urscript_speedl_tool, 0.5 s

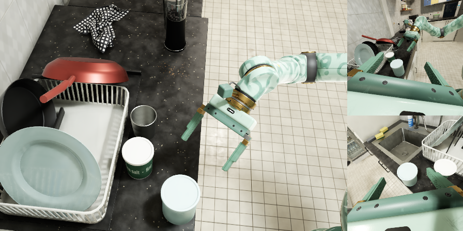R 94 705 420, -56 55 -62, -74 1 67, 110. L 171 615 172, -22 19 96, 92 37 14, 110. Camera 1806, 2 81 59, 100 -3 0

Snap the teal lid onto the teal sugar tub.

halt
